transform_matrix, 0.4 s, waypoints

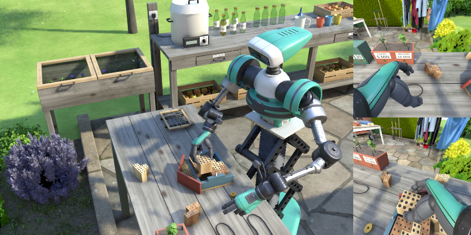R 514 45 150, 13 49 -86, 96 -29 -2, 54, tips 16 11 125, 24 80 125, 7 80 125, -10 43 56, -22 42 51. L 605 352 146, 1 -58 -81, -100 -1 -1, 73, tips 15 -2 124, 24 -90 125, 6 -91 125, -10 -40 66, -21 -39 60. Base. Camera 1414 1174 1263, -48 -71 -52, -82 57 -4
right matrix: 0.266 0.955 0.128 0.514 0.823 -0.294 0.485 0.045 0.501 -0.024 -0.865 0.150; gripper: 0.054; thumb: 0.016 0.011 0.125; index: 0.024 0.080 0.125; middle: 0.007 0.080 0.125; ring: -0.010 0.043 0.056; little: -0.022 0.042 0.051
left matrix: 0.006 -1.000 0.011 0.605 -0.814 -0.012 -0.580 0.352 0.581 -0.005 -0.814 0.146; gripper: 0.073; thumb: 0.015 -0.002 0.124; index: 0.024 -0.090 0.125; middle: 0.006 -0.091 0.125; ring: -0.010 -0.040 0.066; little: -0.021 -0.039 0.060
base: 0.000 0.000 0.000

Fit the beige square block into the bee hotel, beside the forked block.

right matrix: 0.263 0.956 0.128 0.515 0.823 -0.291 0.488 0.047 0.504 -0.023 -0.863 0.137; gripper: 0.040; thumb: 0.017 0.027 0.123; index: 0.023 0.072 0.124; middle: 0.006 0.073 0.124; little: -0.021 0.041 0.051
left matrix: 0.006 -1.000 0.011 0.605 -0.814 -0.011 -0.580 0.351 0.580 -0.005 -0.814 0.147; gripper: 0.074; index: 0.024 -0.091 0.125; middle: 0.006 -0.090 0.125
